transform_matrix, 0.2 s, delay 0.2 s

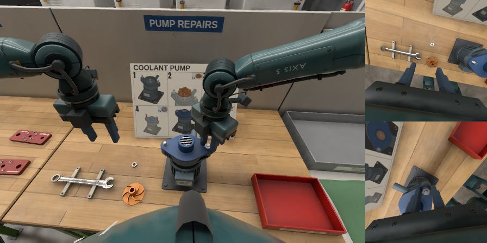R 387 -55 167, -1 0 -100, -76 -65 1, 26. L 365 221 213, -1 0 -100, -3 -100 0, 51. Base. Head 3 45. Camera 111 4 531, 71 4 -70, 5 -100 0
right matrix: 0.649 -0.761 -0.010 0.387 -0.761 -0.649 -0.003 -0.055 -0.004 0.009 -1.000 0.167; gripper: 0.026
left matrix: 0.999 -0.032 -0.007 0.365 -0.032 -0.999 -0.002 0.221 -0.007 0.002 -1.000 0.213; gripper: 0.051
base: 0.000 0.000 0.000
head: 0.050 0.780

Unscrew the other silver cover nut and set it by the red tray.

right matrix: 0.285 -0.959 -0.008 0.387 -0.959 -0.285 -0.001 -0.055 -0.002 0.008 -1.000 0.167; gripper: 0.002
left matrix: 0.999 -0.031 -0.008 0.365 -0.031 -1.000 -0.002 0.222 -0.008 0.003 -1.000 0.213
head: 0.049 0.779
